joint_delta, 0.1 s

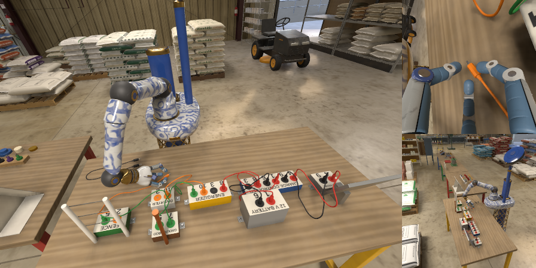R joints 19 65 -7 87 32 81 11, 414 -34 32, -44 68 -59, 32 -50 -81, 29, tips 0 -22 147, 19 11 147, -20 11 147. Torso joints 578. Base. Camera 1035 107 714, -80 8 -60, 14 99 -6

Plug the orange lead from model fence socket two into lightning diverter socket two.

R501512502498502490495501i500501500m500500500 B500500500
